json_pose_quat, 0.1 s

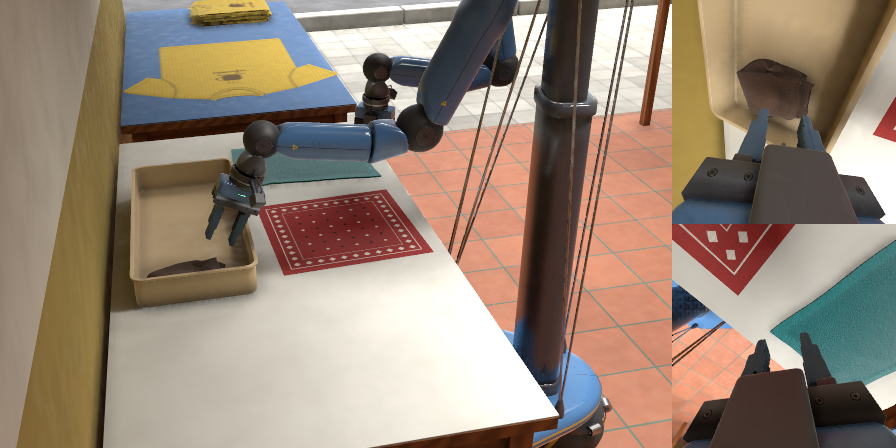R 316 -180 76, 6 -2 -100, 94 -33 6, 42. L 647 324 107, 43 9 -90, -88 -19 -44, 40. Base. Camera 390 1801 909, 1 -88 -47, -100 0 -2
{"right": {"position": [0.316, -0.180, 0.076], "rotation": [0.024, 0.815, 0.579, 0.019], "gripper": 0.042}, "left": {"position": [0.647, 0.324, 0.107], "rotation": [0.174, -0.760, 0.610, -0.141], "gripper": 0.040}, "base": [0.000, 0.000, 0.000]}

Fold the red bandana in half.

{"right": {"position": [0.298, -0.135, 0.063], "rotation": [0.009, 0.844, 0.535, 0.007]}, "left": {"position": [0.611, 0.316, 0.136], "rotation": [0.173, -0.760, 0.610, -0.140]}}
